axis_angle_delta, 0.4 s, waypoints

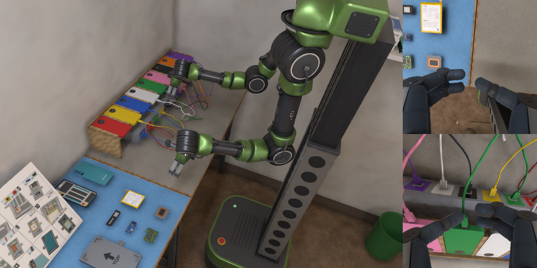R 636 -130 124, 31 1 -95, -24 97 -7, 17, tips 0 -18 129, 12 16 131, -12 16 130. L 380 325 127, 22 10 -97, -1 -99 -10, 14, tips 0 16 129, 12 -15 131, -12 -15 131. Base. Camera 76 1048 1063, 22 -70 -68, -92 -37 9

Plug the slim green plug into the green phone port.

right position: 0.3 0.3 0.6; rotation: -0.09 0.89 -0.45 8.2; gripper: 1.6; thumb: 0.0 0.1 0.0; index: 0.0 0.1 0.1; middle: 0.0 0.0 0.0
left position: 0.0 0.1 0.0; rotation: 0.63 -0.18 -0.76 0.7; gripper: 1.4; thumb: 0.0 0.0 0.0; index: 0.0 0.0 0.0; middle: 0.0 0.0 0.0
base: 0.0 0.0 0.0
